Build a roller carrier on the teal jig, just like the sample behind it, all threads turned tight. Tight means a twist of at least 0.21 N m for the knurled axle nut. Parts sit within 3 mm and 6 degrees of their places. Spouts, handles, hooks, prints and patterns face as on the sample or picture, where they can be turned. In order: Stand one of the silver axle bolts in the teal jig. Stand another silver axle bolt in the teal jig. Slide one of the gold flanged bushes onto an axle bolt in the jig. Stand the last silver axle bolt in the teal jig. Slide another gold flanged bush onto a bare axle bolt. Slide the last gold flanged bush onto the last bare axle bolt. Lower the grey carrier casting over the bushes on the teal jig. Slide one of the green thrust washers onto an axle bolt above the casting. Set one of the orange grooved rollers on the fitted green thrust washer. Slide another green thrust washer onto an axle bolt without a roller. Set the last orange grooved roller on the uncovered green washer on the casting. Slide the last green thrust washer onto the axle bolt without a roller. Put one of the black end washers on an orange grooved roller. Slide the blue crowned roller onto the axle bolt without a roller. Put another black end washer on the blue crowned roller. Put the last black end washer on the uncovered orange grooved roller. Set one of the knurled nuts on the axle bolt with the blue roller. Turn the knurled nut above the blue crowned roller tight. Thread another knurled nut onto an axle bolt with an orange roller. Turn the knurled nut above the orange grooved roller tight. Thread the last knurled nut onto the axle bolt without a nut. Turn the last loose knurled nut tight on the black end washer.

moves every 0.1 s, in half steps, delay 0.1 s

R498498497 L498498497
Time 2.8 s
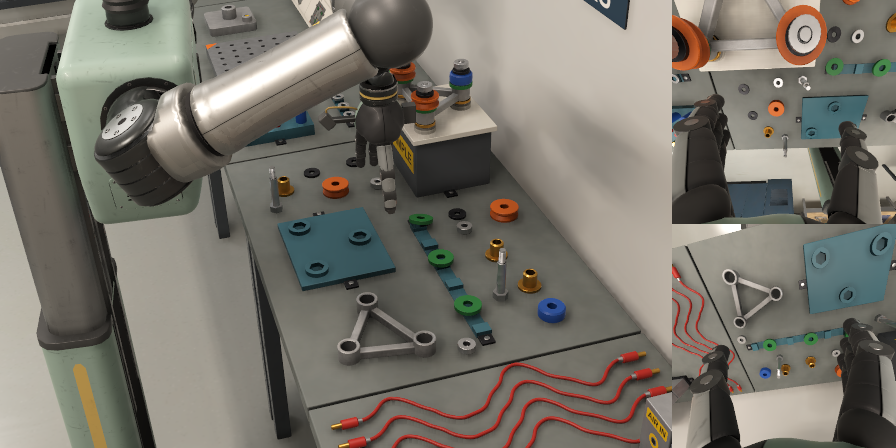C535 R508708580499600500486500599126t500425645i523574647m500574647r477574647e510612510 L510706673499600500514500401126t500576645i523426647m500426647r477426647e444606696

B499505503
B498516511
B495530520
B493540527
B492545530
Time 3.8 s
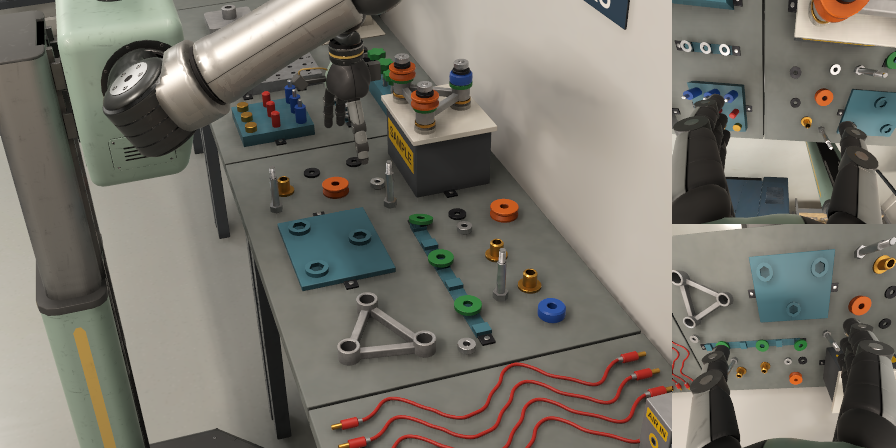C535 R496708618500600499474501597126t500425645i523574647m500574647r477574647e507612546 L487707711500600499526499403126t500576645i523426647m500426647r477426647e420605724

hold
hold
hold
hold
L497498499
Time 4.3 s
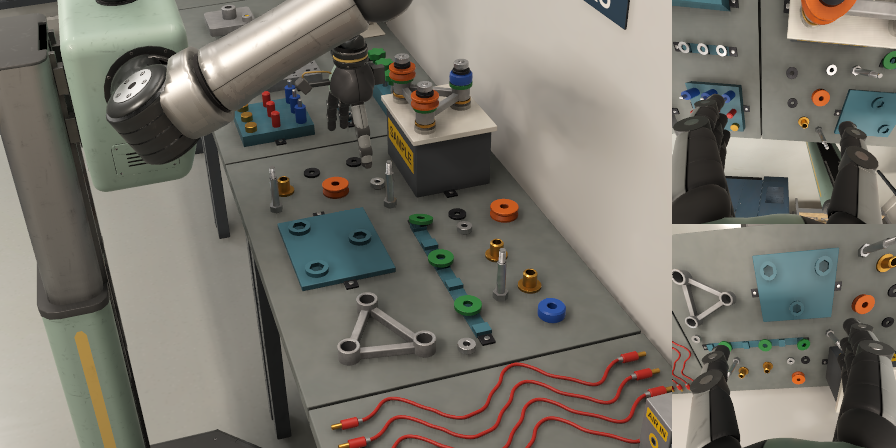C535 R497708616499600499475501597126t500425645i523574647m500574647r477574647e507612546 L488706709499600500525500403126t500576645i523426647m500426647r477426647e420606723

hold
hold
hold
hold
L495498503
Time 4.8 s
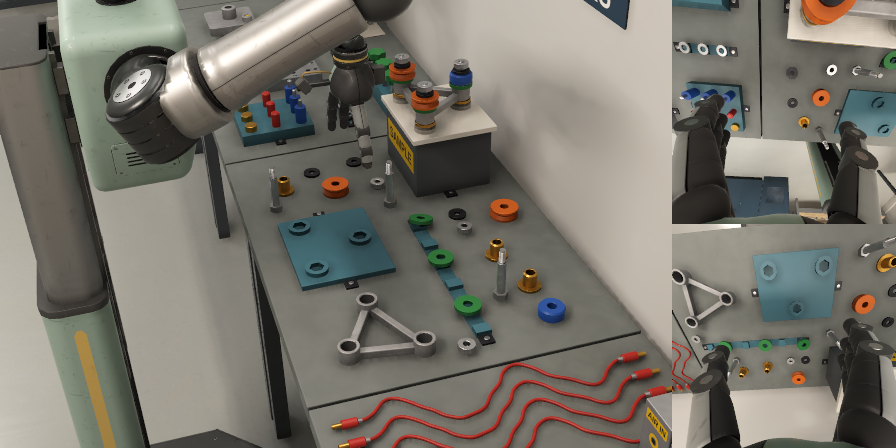C535 R497708615499600499475500597126t500425645i523574647m500574647r477574647e507612546 L488706708499600500525500403126t500576645i523426647m500426647r477426647e420606723

L493496507500496500500
L492494510502494499500
L490492511501494497500
L485492514501492497500e484496501
L483490521502490499500e483494499
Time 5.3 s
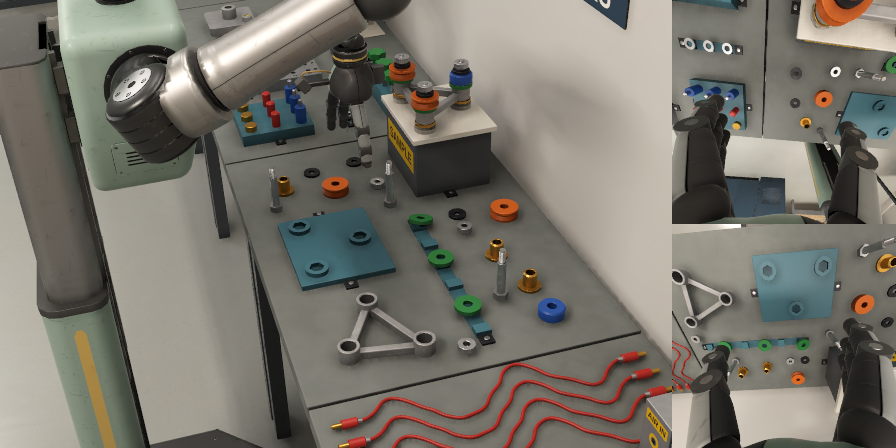C535 R497708616499600499475500597126t500425645i523574647m500574647r477574647e507612546 L487705711500600500529500404126t500576645i523426647m500426647r477426647e418606724

L480490525502488499500e478496503
L479490526501488497500e473500506
L475490528501486497500e468500506
L473492527501484497500e467502507
L470492527499482496500e464504507
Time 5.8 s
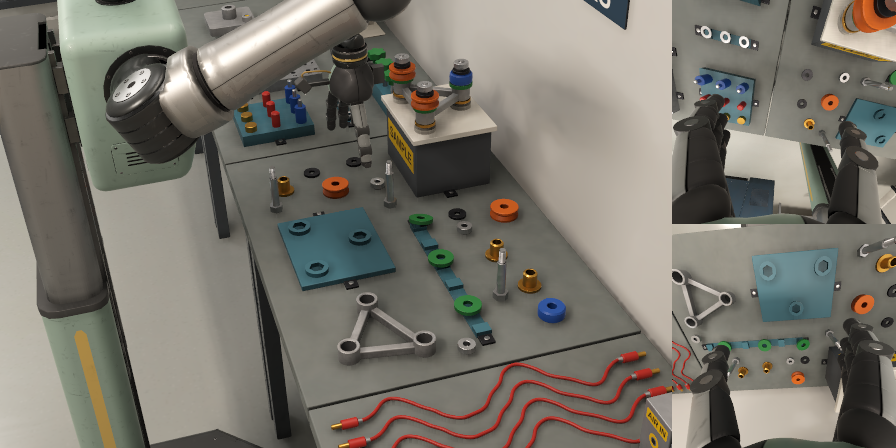C535 R497708616499600499475500597126t500425645i523574647m500574647r477574647e507612546 L481703719502600501541500409126t500576645i523426647m500426647r477426647e410606726

L467494526499482496500e459506507
L466496525498482497500e459510507
L465500523496480498500e459512507
L464504521495480496500e458518508
L463506517495480496500e456522510
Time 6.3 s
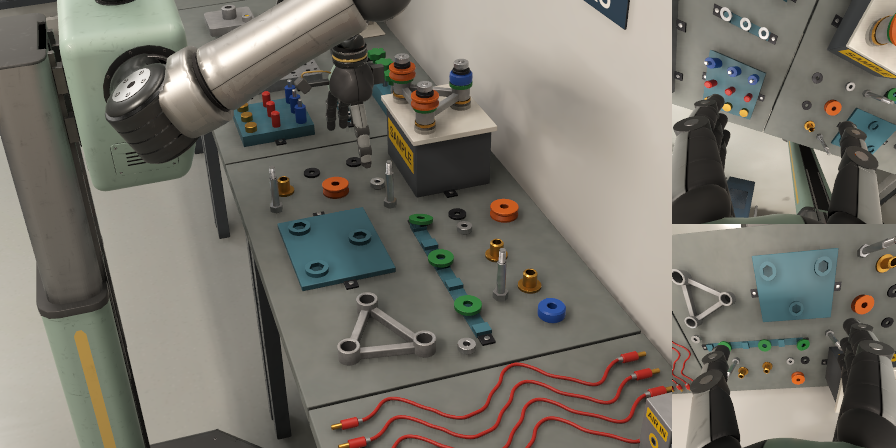C535 R497708616499600499475500597126t500425645i523574647m500574647r477574647e507612546 L472703726506600499556495418126t500576645i523426647m500426647r477426647e397608728

L464508511492480495500e459526510
L468514506491482497500e462530511
L469518501491482497500e462536511
L472520494491482497500
L477522486488484496500
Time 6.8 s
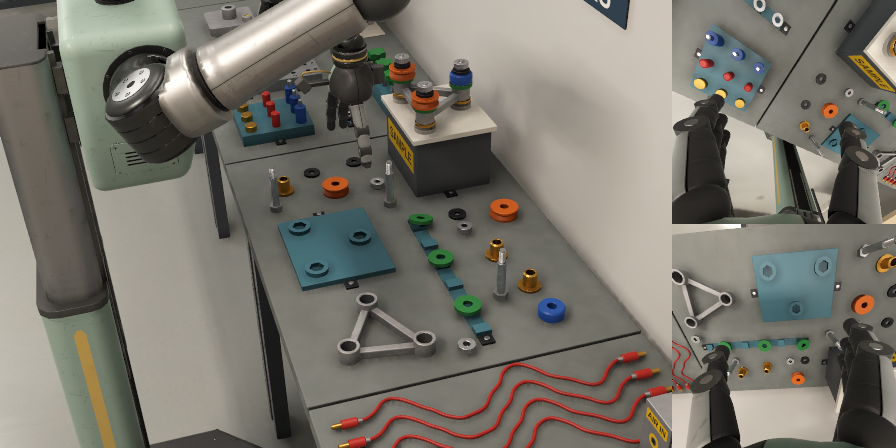C535 R497708616499600499475500597126t500425645i523574647m500574647r477574647e507612546 L464707729511599492570486430126t500576645i523426647m500426647r477426647e384617731

L481526479486486497500e474548512
L487528473486488497500e483556514
L493528467484490498500e485556514
L498528461484492498500e490556514
L504528455486494497500e500558512
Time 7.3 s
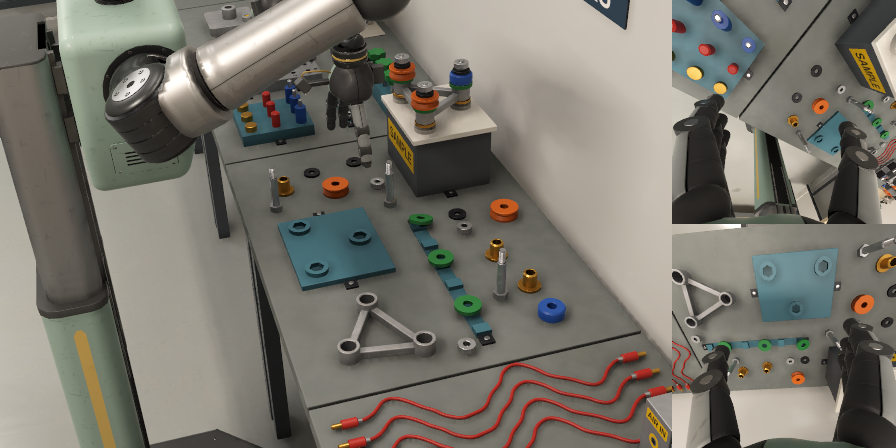C535 R497708616499600499475500597126t500425645i523574647m500574647r477574647e507612546 L461715722516597480577475441126t500576645i523426647m500426647r477426647e377629733

L508526450484496498500e508560512
L512522445486498500500e511558514
L515520442488500500500e520550513
L518516440488504500500e529546512
L520512439490506499500e534544511
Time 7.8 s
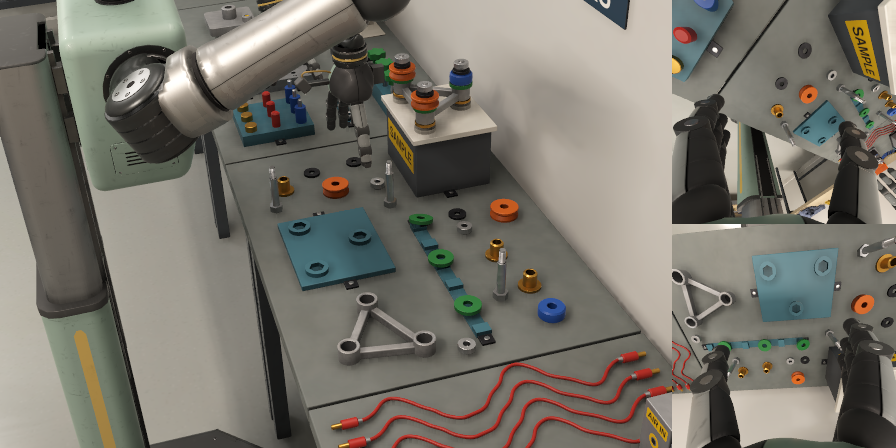C535 R497708616499600499475500597126t500425645i523574647m500574647r477574647e507612546 L465722708517593468578467447126t500576645i523426647m500426647r477426647e379643736

L520510439493506500500
L520506439494508502500
L518504440494510502500e546532508
L519500445497510502500e547520505
L516498447501510502500e549508506
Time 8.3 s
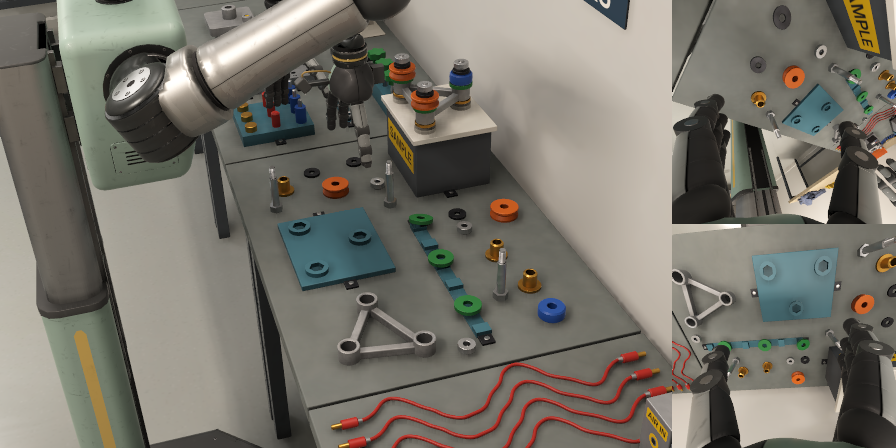C535 R497708616499600499475500597126t500425645i523574647m500574647r477574647e507612546 L471724692513591461574464443126t500576645i523426647m500426647r477426647e389654739

L513496451504510502500e551500505
L510494457504510502500e546494501
L509494463506512501500e549492502
L507494467508512502500e549486499
L504494473509510503500e547478496
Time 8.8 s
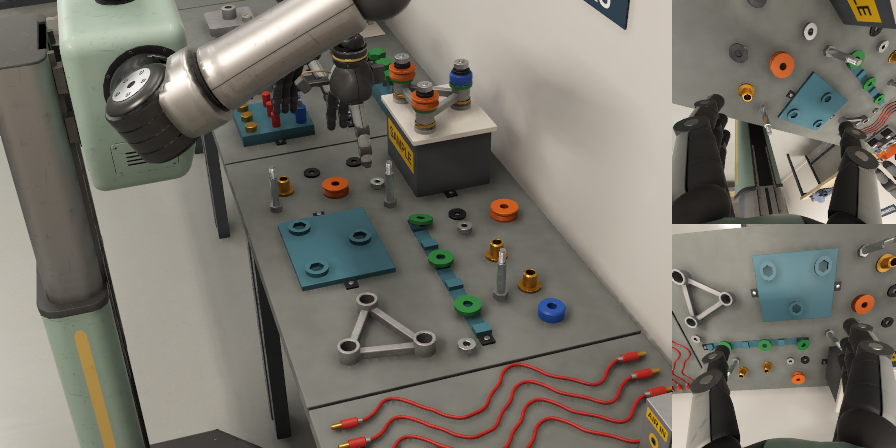C535 R497708616499600499475500597126t500425645i523574647m500574647r477574647e507612546 L474723681507593463569468434126t500576645i523426647m500426647r477426647e402653739

L504492481511508502500e543474496
L503490486513508501500e540478495
L501490490514508503500e540474495
L498492494514506503500e534466494
L499490498513504501500e528466491
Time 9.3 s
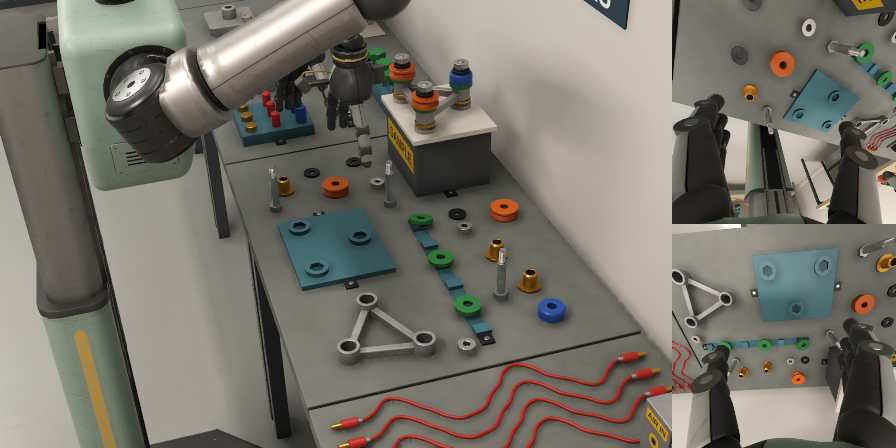C535 R497708616499600499475500597126t500425645i523574647m500574647r477574647e507612546 L475722677502596474564478426126t500576645i523426647m500426647r477426647e413647738

L499490503514504500500e528468489
L499490506516504502500e528470491
L498490508516504502500e525468491
L497490509513502501500e518470491
L497490509512500500500e512468490
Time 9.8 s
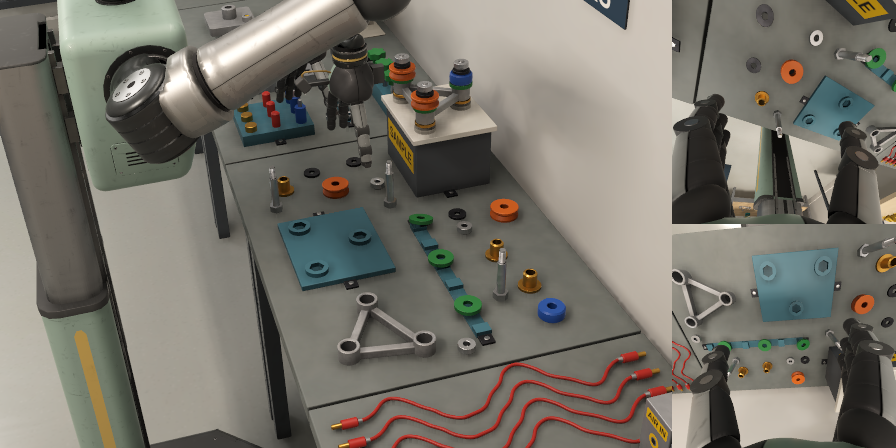C535 R497708616499600499475500597126t500425645i523574647m500574647r477574647e507612546 L475720680500599487561489422126t500576645i523426647m500426647r477426647e420638736

L497488509512500500500e512468490
L497490509510500501500e512478492
L497492509510500501500e512480492
L498492508510500501500e510478493
L498492508507500500500e507484493
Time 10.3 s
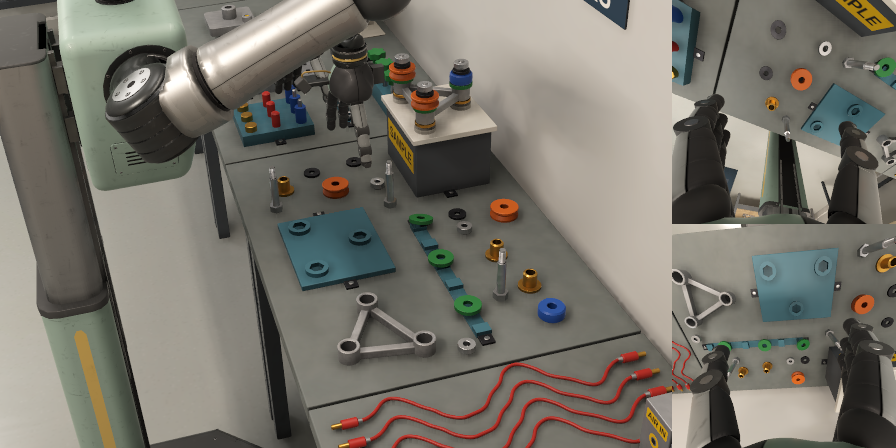C535 R497708616499600499475500597126t500425645i523574647m500574647r477574647e507612546 L475718683500600496561497421126t500576645i523426647m500426647r477426647e422631734

L498494504504500499500e504490495
L497494502504500499500
hold
L499498498
hold
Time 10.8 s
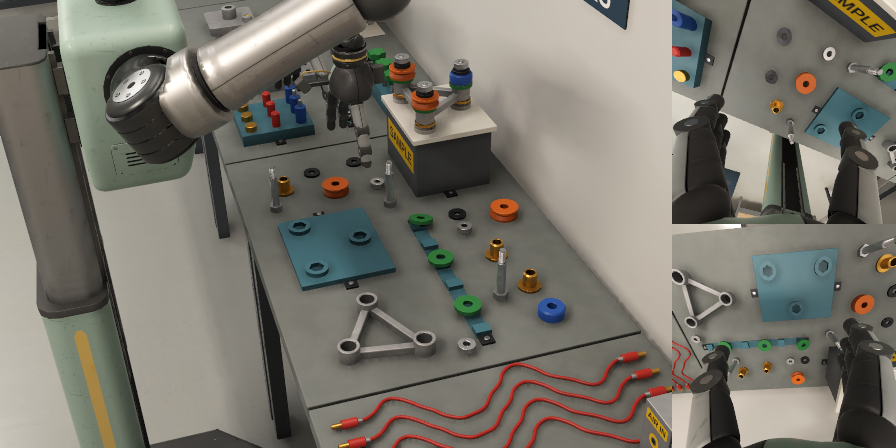C535 R497708616499600499475500597126t500425645i523574647m500574647r477574647e507612546 L474717685500600500561500421126t500576645i523426647m500426647r477426647e422628733

L499498498
hold
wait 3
L495496496
hold
hold
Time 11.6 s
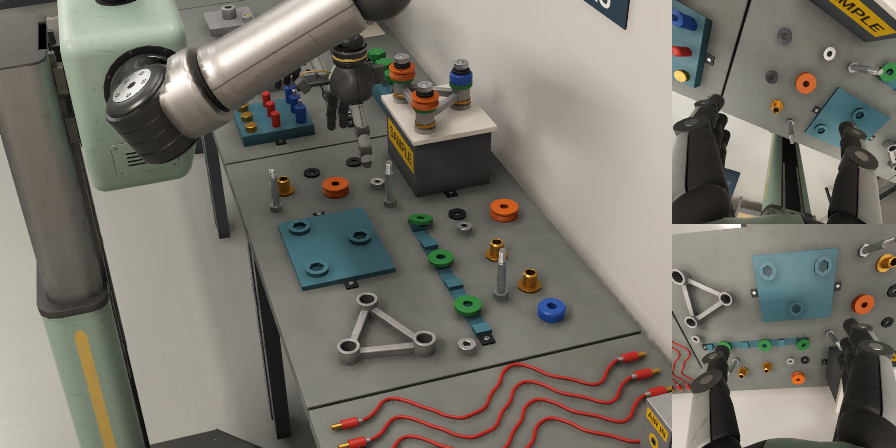C535 R497708616499600499475500597126t500425645i523574647m500574647r477574647e507612546 L474716685500600500561500421126t500576645i523426647m500426647r477426647e422628733

hold
Li500499500r500499500
Li500492496r500492496
Li500484492r500484492
Li500481489r500481489
Li500485491r500485491
Li500487491r500487491
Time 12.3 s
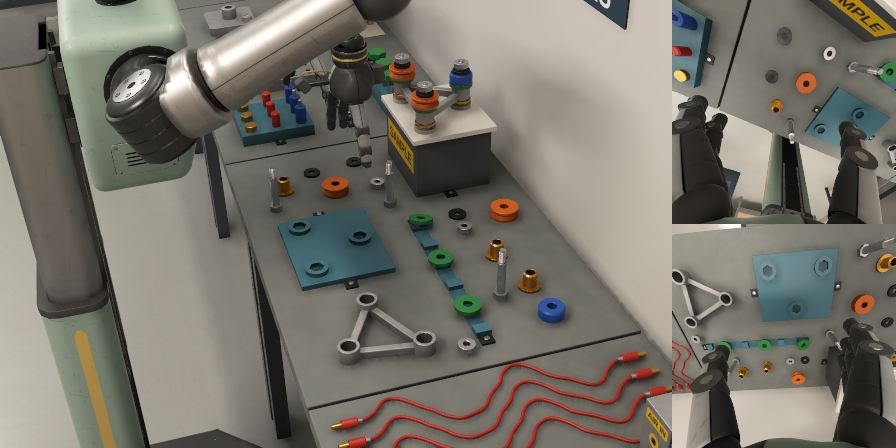C535 R497708616499600499475500597126t500425645i523574647m500574647r477574647e507612546 L474716685500600500561500421126t500576645i523409638m500426647r477409638e422628733

Li500490493r500490493
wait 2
Ri500502499r500502499 Li500498498r500498498
Ri500509496r500509496
Ri500514493r500514493
Ri500522487r500522487
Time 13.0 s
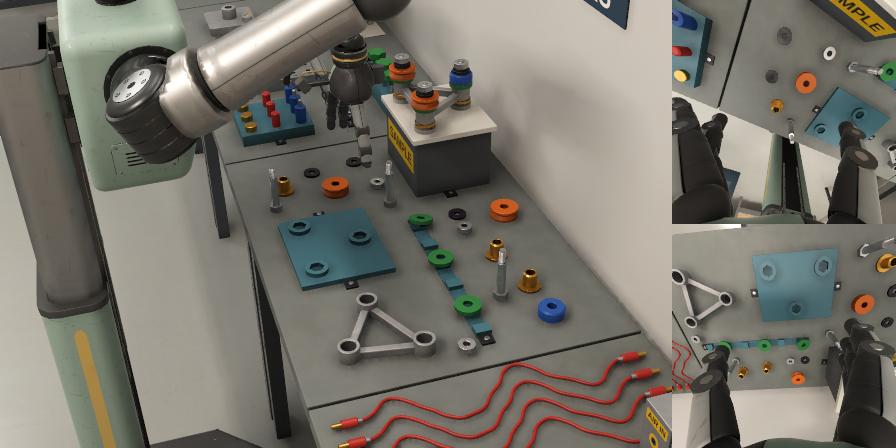C535 R497708616499600499475500597126t500425645i523576646m500574647r477576646e507612546 L474716685500600500561500421126t500576645i523399631m500426647r477399631e422628733

hold
Ri500513491r500513491
Ri500508493r500508493
hold
hold
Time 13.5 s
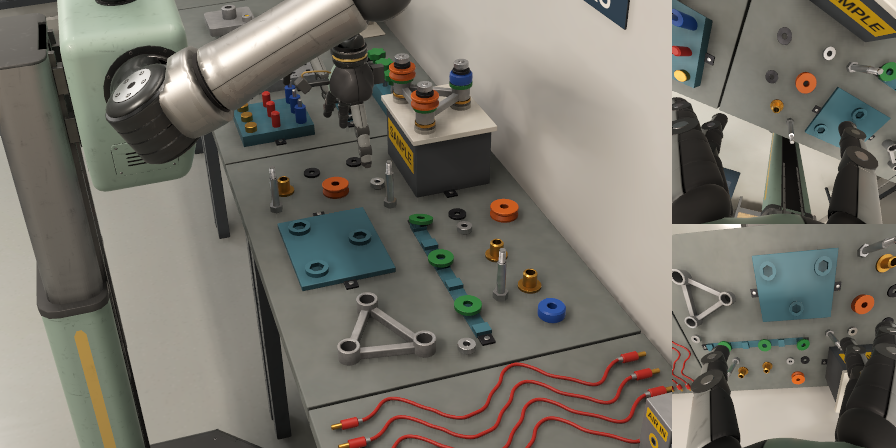C535 R497708616499600499475500597126t500424645i523600632m500574647r477600632e507612546 L474716685500600500561500421126t500576645i523399631m500426647r477399631e422628733

R514500489500494500500t500503500i500502499m500497500r500502499 L505498485498500501500t500497500i500498498m500503500r500498498e517484489
R531500478500486500500t500507500m500494500 L509500473498500504500t500494500m500507500e528472484
R541502468500484500500t500509500m500491500 L509500466498502504500t500491500m500509500e533476481
R543504467500484500500t500510500m500490500 L506500465498500504500t500490500m500510500
R542504470502484499500t500510500m500490500 L503500467498500504500t500490500m500510500
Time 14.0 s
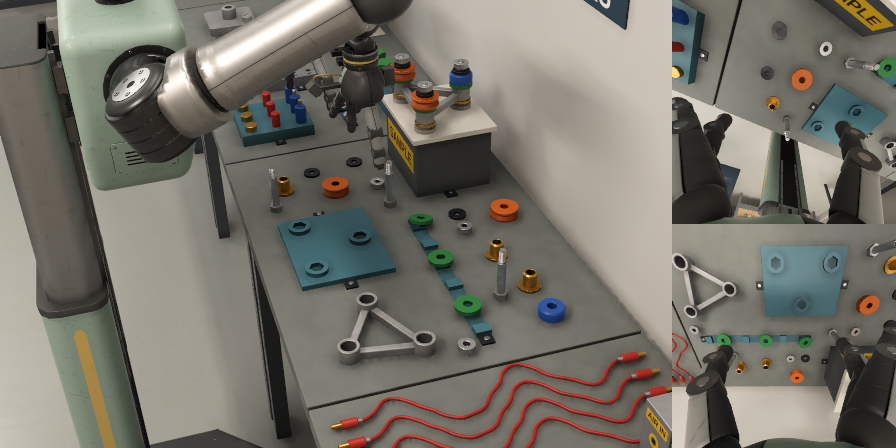C535 R503709612499600499467501594119t500431645i523603629m500567647r477603629e508612542 L476717681498600499561500421119t500570645i523400631m500433647r477400631e427624730

R542502473502484499500t500508500m500489500 L501502468496500505500t500492500m500511500
R542504473499484498500t500506499m500489499 L496502469495500503500t500493500m500511500
R542504470499484498500t500506499m500489499 L494502468497500502500t500494500m500511500
R542506470500484500500t500506500m500490500 L492502469498500504500t500494499m500511500
R542504470500484500500t500507500m500489500 L491504468498500504500t500493499m500511500
